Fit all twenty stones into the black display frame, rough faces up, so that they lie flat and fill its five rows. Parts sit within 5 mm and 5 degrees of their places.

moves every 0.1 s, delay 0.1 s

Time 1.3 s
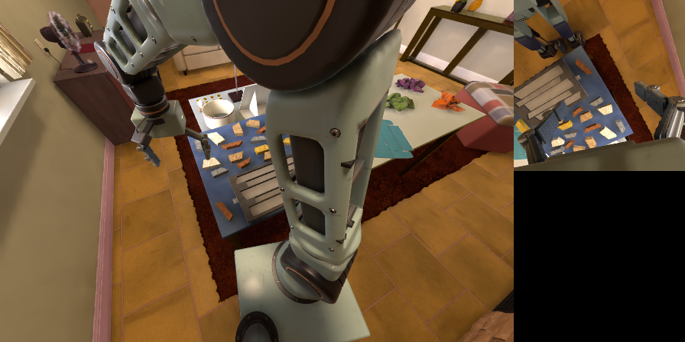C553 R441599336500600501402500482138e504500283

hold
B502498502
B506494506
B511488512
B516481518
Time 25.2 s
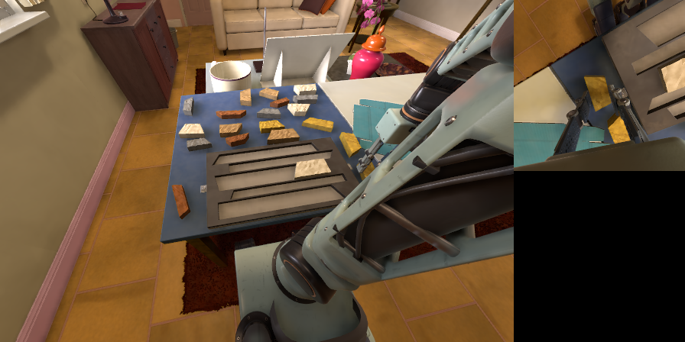C553 R585601331500600500400500505039e535497266

R477467511500520500500
R461478520500533500500
R447492526500543501500
R442499529500547501500
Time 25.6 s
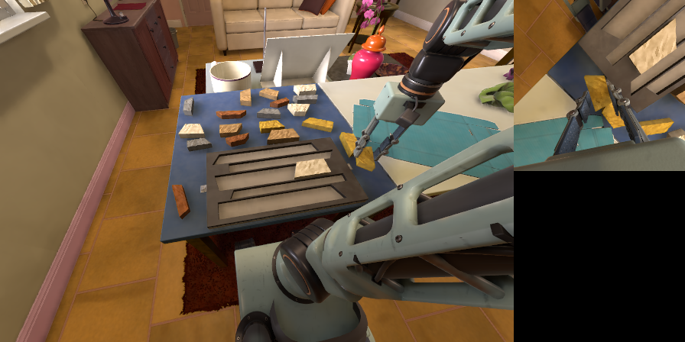C553 R575589336501600501406501534039e538497259

R444500528500547501500
R446501527501546501500
R450504524501542501500
R463509518501532501500
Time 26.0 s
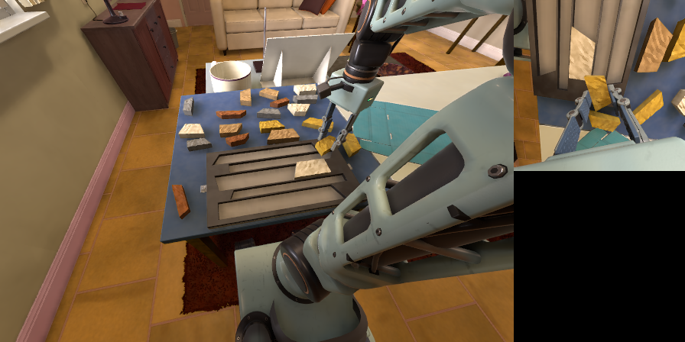C553 R550589348501600500451500587039e532496265

R477514512501520501500
R489512506501510501500
R497507502
R500503500
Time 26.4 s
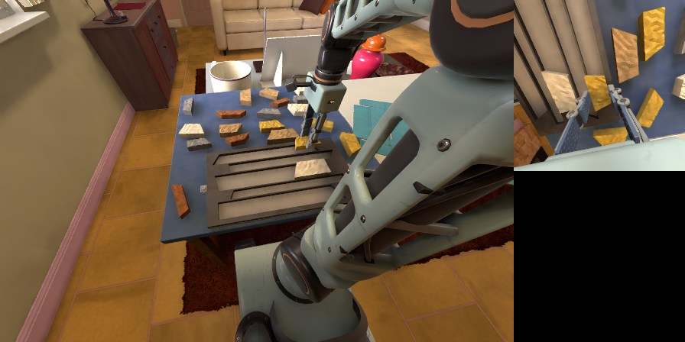C553 R539593354500600501482499598039e528496271

hold
hold
R502502500
R504505500
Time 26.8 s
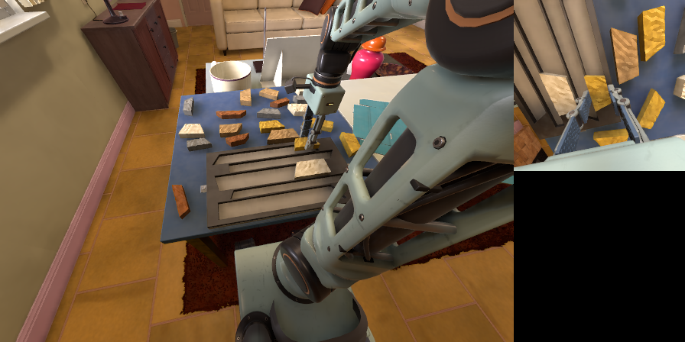C553 R539594354500600501483499598039e528496271

R503507500
R502507500500500499500
R502506500
R501505500
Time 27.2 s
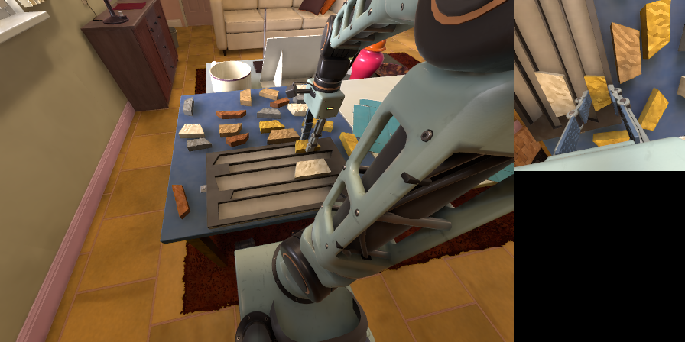C553 R540598354501600501483499598039e527496273

R501504500
R501503500
hold
hold
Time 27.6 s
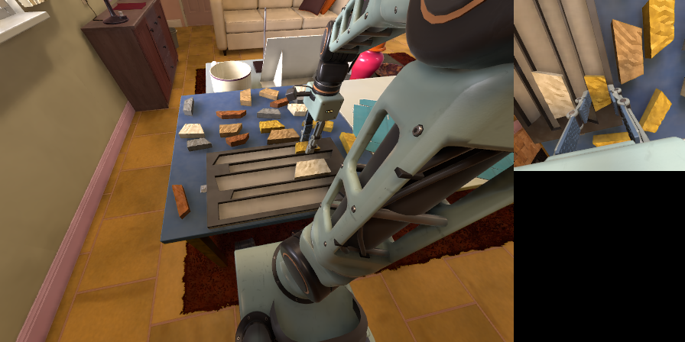C553 R540599354500600501483499598039e527496274

R500500500500500500510
R500500500500500500509
hold
hold
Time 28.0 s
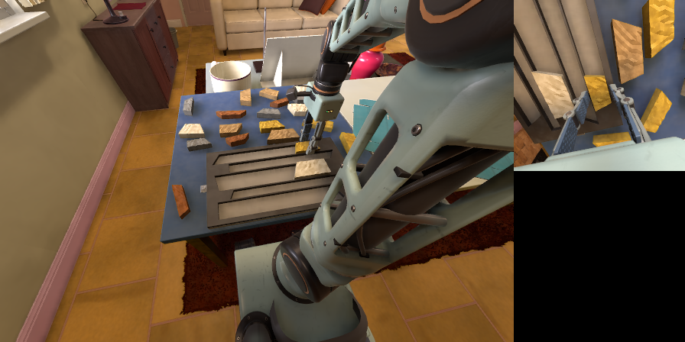C553 R540599354500600501483499599049e527496274

hold
hold
R500490501500500500507
R498481504
R489480515500502500500
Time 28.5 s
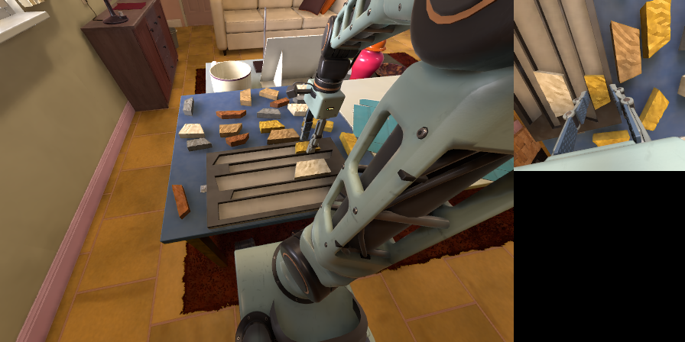C553 R540596355500600501483499598052e527496273

R480485529500504500500
R472492540500506500500
R468498546500507500500e468510543
R467501549500507500500
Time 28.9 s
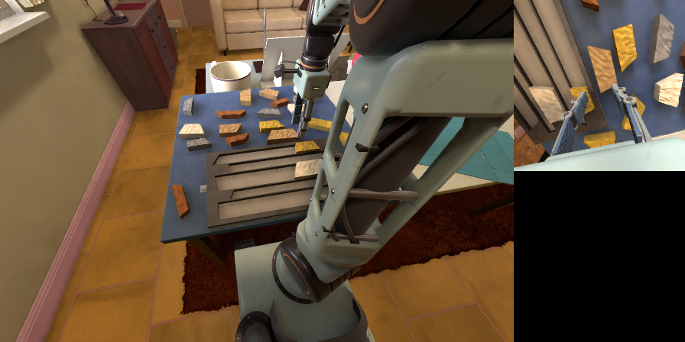C553 R530590368500600501490499599056e522497282

R466500549500507500500
R467500549501508500500
R468501547501507500500
R471501543501506501500
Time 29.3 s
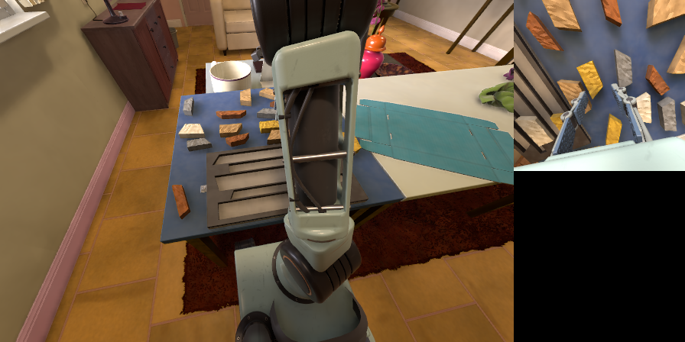C553 R516591390501600500501500600056e508506302

R475502538501506501500
R482504527
R489506517501502500500
R496505508
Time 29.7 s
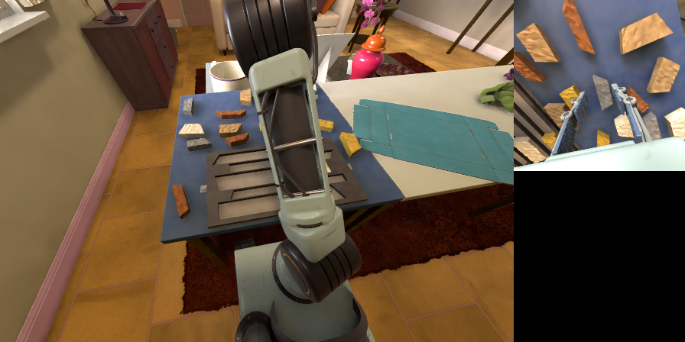C553 R506592404500600500508500600056e501516316

R499504502
R500502500501500501500
hold
hold
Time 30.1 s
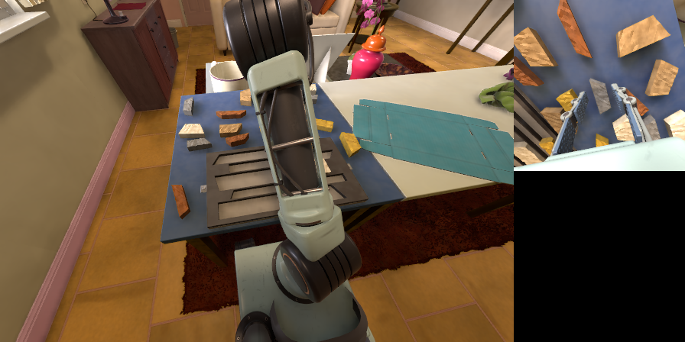C553 R505593406500600501509499600056e501517318

hold
R501506500500500500492
R501512500500500500490
R500514500
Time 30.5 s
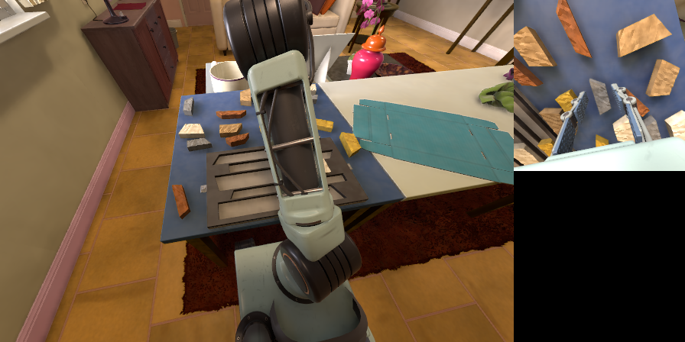C553 R505595406500600501509499600053e501517318

R500512499500500500492
R500509500
R500505500
R500503500
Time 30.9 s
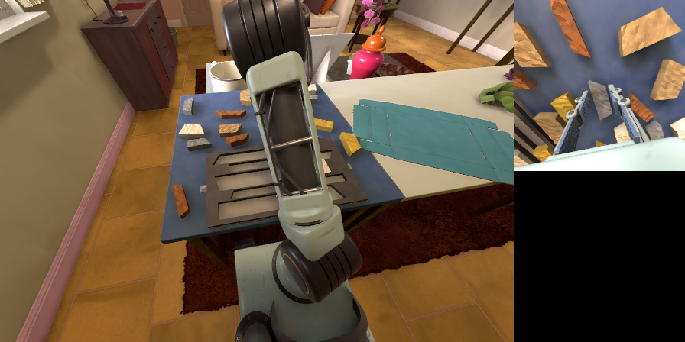C553 R505600406500600501509499600041e500518319

hold
hold
R500499500500500500480
hold
R500500500
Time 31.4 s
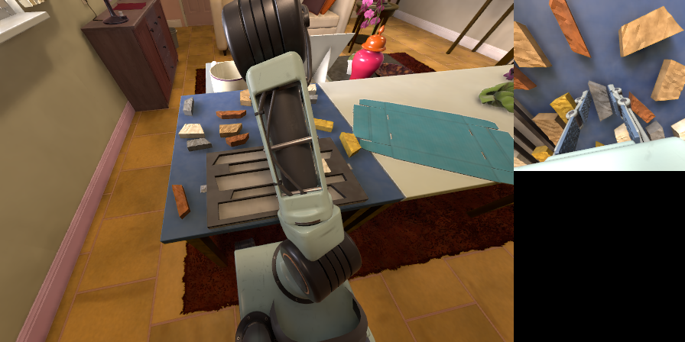C553 R505600406500600501509499600041e500518319

hold
hold
hold
hold
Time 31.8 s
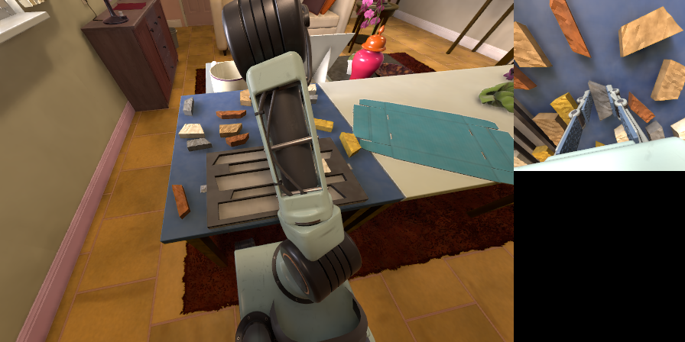C553 R505600406500600501509499600033e500518319

hold
R500491500
R501481499500498500500
R507472492501487500500
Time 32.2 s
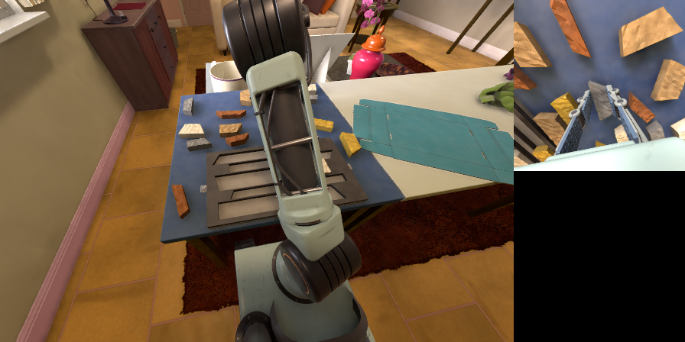C553 R505599406500600500509500600032e500518318

R514470484500473500500
R520478476499461500500
R524491472499454500500
R525497470500451500500
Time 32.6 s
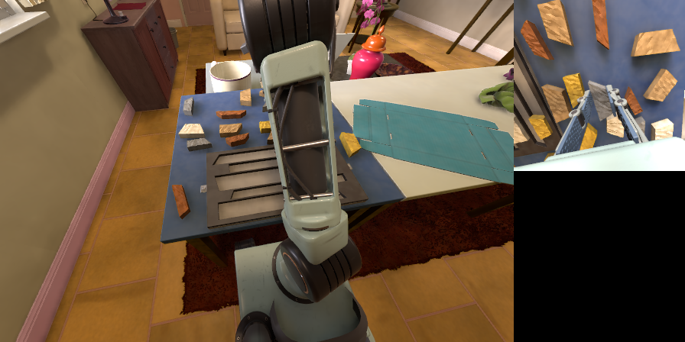C553 R511588399500600501471499596032e506511311

R526498470500450500500
R526499470499449500500
R526499469499449499500
R525499469499449499500
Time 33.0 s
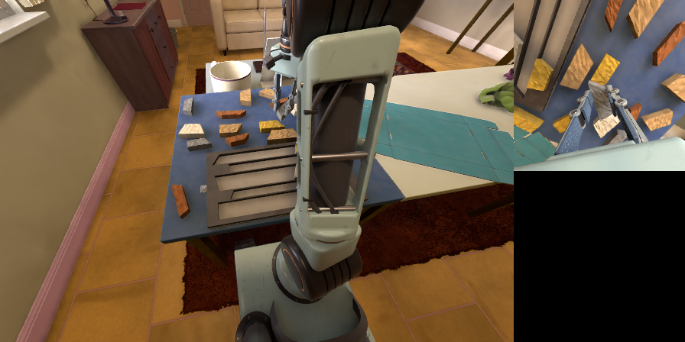C553 R522588386499600501413499550032e516503299

R525499470499450500500
R526499471500450500500
R526499469500449500500
R525499469500449500500
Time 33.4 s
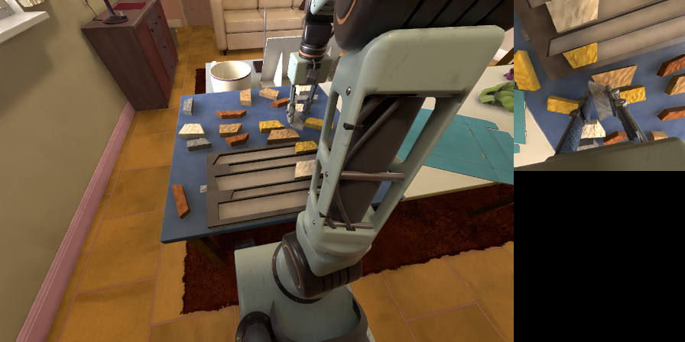C553 R533588372500600500403500475032e523499287

R526499470500449500500
R526499470500449499500
R525499470500450500500
R524501472500452500500
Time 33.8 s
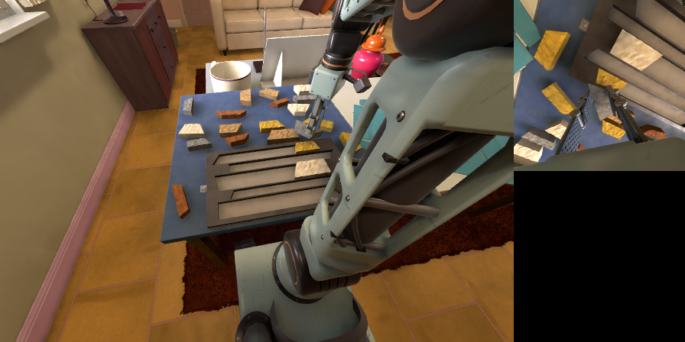C553 R545588359500600501448501415032e527497275

R522504475500457500500
R515508481500468500500
R510512488500480500500
R505511494500489500500
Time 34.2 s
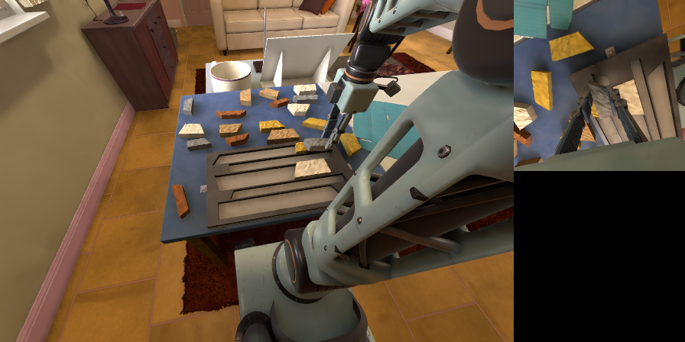C553 R554590348499600501508501400032e529496267

R501506499
R500503500
hold
R500499500
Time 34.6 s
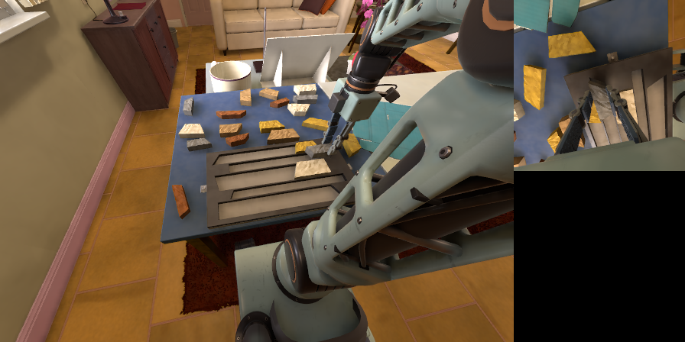C553 R555593346500600501518501402032e529496267

hold
R500499500
R501502500
R501504500
R501506500
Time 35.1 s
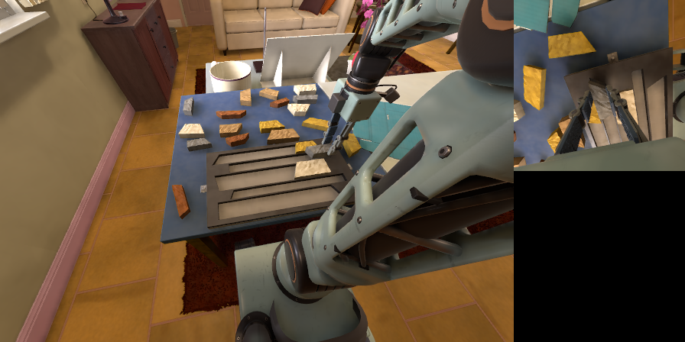C553 R555594346500600501518501402032e529496267

R502506500500500499500
R502506500
R501505500
R501504500
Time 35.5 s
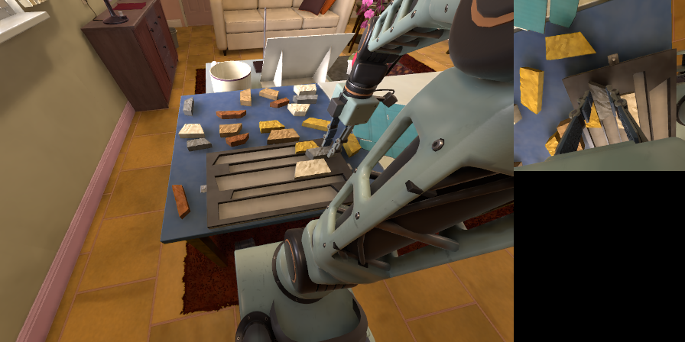C553 R556597346501600501518501402032e529496268

R500502500
R500501500
hold
hold
R500501500500500500510
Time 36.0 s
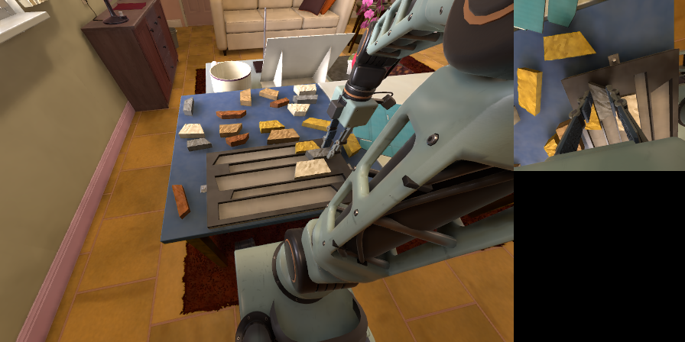C553 R556598346500600501518501402032e529496269

R500501500500500500509
hold
hold
hold
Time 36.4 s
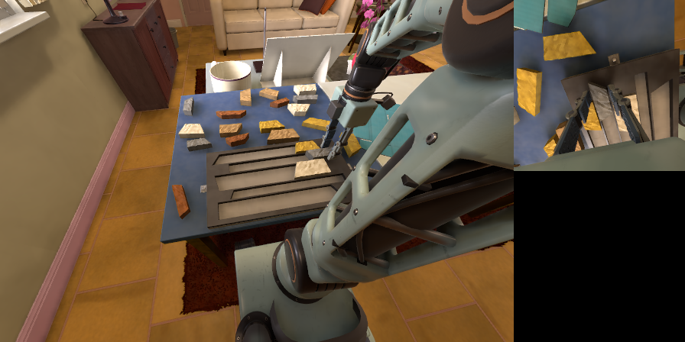C553 R556598346500600501518501402042e529496269

hold
R500490502500500500514
R500480508
R500481525500501498500
R500489542500502496500
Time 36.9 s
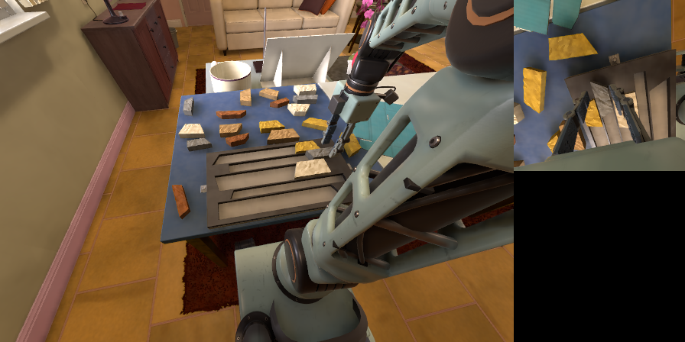C553 R556594348500600501518501402054e529496269

R500496556501502495500
R500499562501503495500e488511556
R500501563501503495500e487516557
R500501564502502495500e488520555
